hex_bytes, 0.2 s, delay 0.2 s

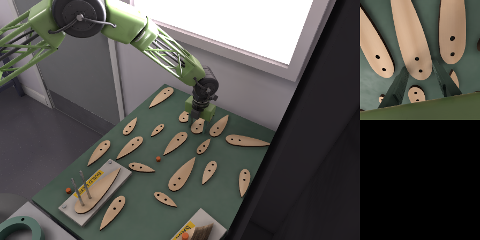R 108 823 792, 0 100 0, 86 0 -52, 56. Camera 827, 3 70 71, 100 -4 0

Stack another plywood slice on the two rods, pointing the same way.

6B27A471C80080080080C
